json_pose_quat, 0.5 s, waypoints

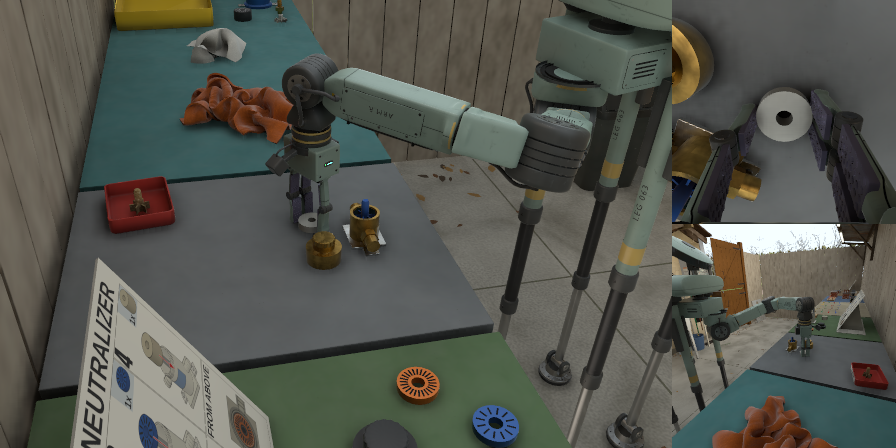R 723 -53 872, 0 0 -100, 24 -97 0, 45. Base. Camera 1134 805 1484, -39 -74 -55, -89 46 2
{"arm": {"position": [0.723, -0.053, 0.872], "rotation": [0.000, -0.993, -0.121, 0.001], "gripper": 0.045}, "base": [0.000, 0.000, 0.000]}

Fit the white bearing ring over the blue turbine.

{"arm": {"position": [0.718, -0.047, 0.945], "rotation": [0.000, -0.975, -0.221, 0.001], "gripper": 0.041}}
